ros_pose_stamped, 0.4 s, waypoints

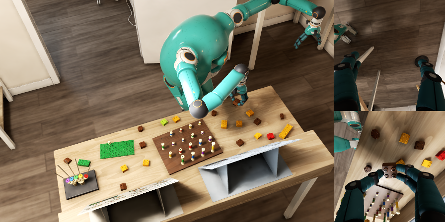R 372 -159 915, 1 0 -100, 100 2 1, 25, tips 0 -20 144, 12 22 145, -12 22 145. L 483 498 908, 0 0 -100, 70 71 0, 126, tips 0 75 145, 12 -74 147, -12 -74 147. Base. Camera 875 -1250 2362, -42 44 -79, 77 63 -6
right_pose: {position: {x: 0.3718, y: -0.1585, z: 0.9150}, orientation: {x: 0.702, y: 0.712, z: 0.004, w: 0.003}}
right_gripper: {position: 0.0252}
right_thumb: {thumb_x: 0.0000, thumb_y: -0.0203, thumb_z: 0.1436}
right_index: {index_x: 0.0115, index_y: 0.0219, index_z: 0.1455}
right_middle: {middle_x: -0.0115, middle_y: 0.0221, middle_z: 0.1453}
left_pose: {position: {x: 0.4829, y: 0.4980, z: 0.9085}, orientation: {x: 0.378, y: 0.926, z: 0.002, w: 0.001}}
left_gripper: {position: 0.1261}
left_thumb: {thumb_x: 0.0000, thumb_y: 0.0751, thumb_z: 0.1454}
left_index: {index_x: 0.0115, index_y: -0.0741, index_z: 0.1465}
left_middle: {middle_x: -0.0115, middle_y: -0.0741, middle_z: 0.1465}
base: {forward: 0.0000, left: 0.0000, turn_left: 0.000}

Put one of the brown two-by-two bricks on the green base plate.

right_pose: {position: {x: 0.3650, y: -0.1692, z: 0.9190}, orientation: {x: 0.702, y: 0.712, z: 0.000, w: 0.001}}
right_gripper: {position: 0.0111}
right_thumb: {thumb_x: 0.0000, thumb_y: 0.0074, thumb_z: 0.1298}
right_index: {index_x: 0.0115, index_y: -0.0018, index_z: 0.1365}
right_middle: {middle_x: -0.0115, middle_y: -0.0006, middle_z: 0.1362}
left_pose: {position: {x: 0.4831, y: 0.4989, z: 0.9077}, orientation: {x: 0.378, y: 0.926, z: 0.000, w: 0.003}}
base: {forward: -0.0002, left: -0.0002, turn_left: 0.000}
